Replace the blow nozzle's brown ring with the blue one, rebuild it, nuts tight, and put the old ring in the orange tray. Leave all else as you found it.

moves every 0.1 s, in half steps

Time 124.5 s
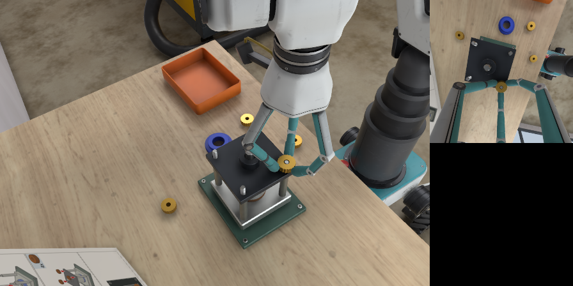C552 R523617330500600500593499536022t500482699i515509700m484508699e503541417

R502498499498360500500e489522501
R502498499498360500500m516495495
R504498499500360502500
R504498499500362502500
R502498499500362502500
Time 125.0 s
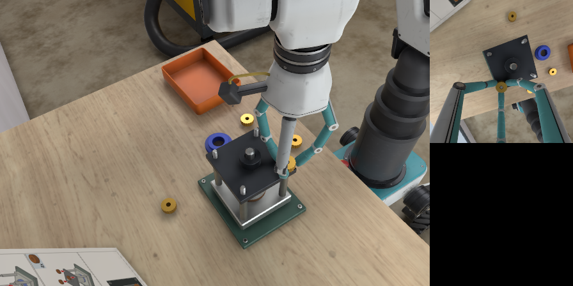C552 R523617330500600500522500597022t500483699i515509700m485508699e502545417

R502498500500360500500
R502498500500360500500
R502498499500360500500
R502498499500362500500
R502498499500362500500
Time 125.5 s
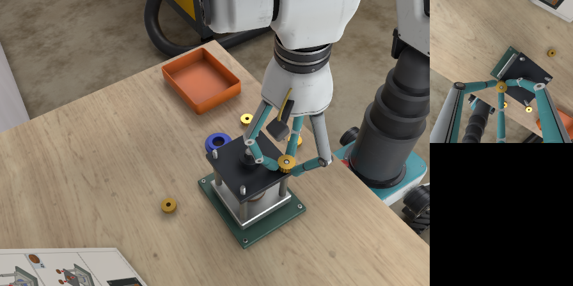C552 R523616330500600500432500573022t500482699i515509700m485508699e500550416

R502498499500362500500e497516497
R502498499500360500500
R502498499500360500500
R504498499500360500500
R502498499500360500500
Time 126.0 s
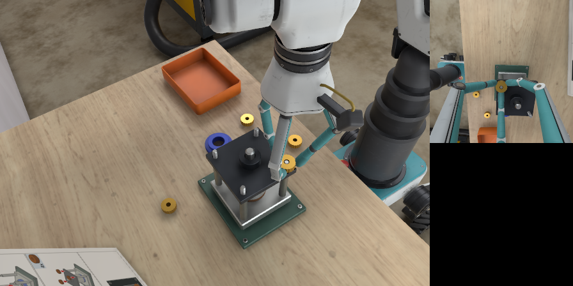C552 R523616330500600500401500485022t500482699i515509700m485508699e499553416

R502498499500362500500t500511497i484488493m518493494
R504498499500362500500t500509498i486490494m516495495
R502498499500362500500
R504498499500360500500
R504498501500368500500
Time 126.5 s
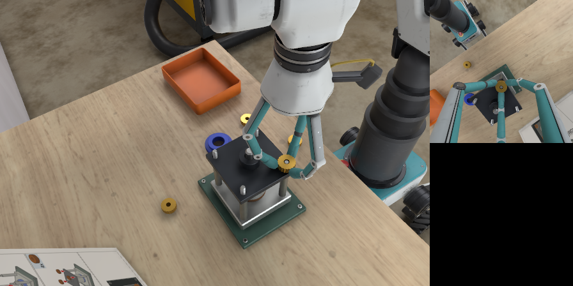C552 R523616330500600500457500410022t500482699i515509699m485508699e499557415

R504498501500404500500e499506498
R504498499500446500500
hold
hold
hold
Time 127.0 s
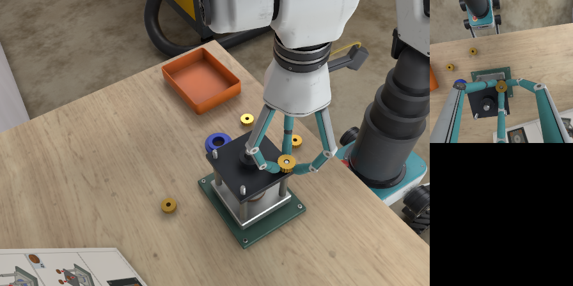C552 R523616330500600500488500401022t500482699i515509699m485508699e499557415

hold
R504498499500504500500t500505499i493495498m508497498
R504498501500518500500t500501500i500500501m501500500
R502498500502560500500t500499500i501500500m499501500
R502498499502604500500t500498500i501501500m499501500
R502500499502636500500i501501499m499500499
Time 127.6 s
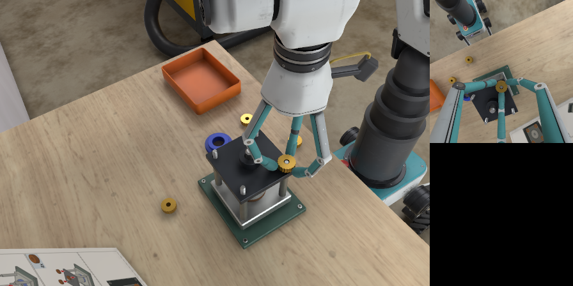C552 R523616330500600500454500411027t500480699i517510700m483510700e499557415

R502500499500650502500t500497500i502502500m498500500
R502500500500656502500t500497500i503502500m497501500e503482503
R504498501500658502500
R504496501500658500500i502501500m498502500
R504498499500658500500t500499500
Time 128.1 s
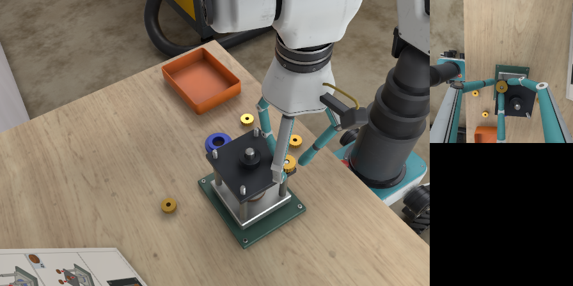C552 R523616330500600500400500500034t500477699i520512700m480512699e499553416

R500498498500658500500t500499500m499501500
R502498500500658500500
R502498500500658500500i501500500e503480503
R502498500500658502500
R502498499500660500500
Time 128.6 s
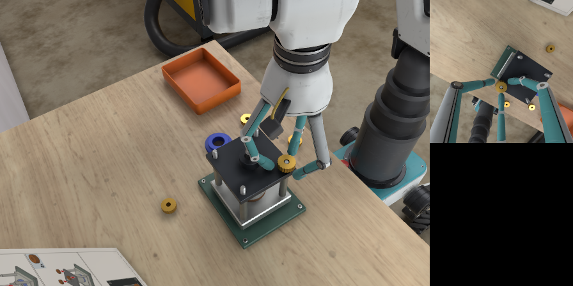C552 R523617330500600500455500589036t500476699i521512700m479512699e500550416

R502496499500660500500
R504498499500658500500
R502498500500658500500
R504498499500658500500
R502498500502658500500e512470503
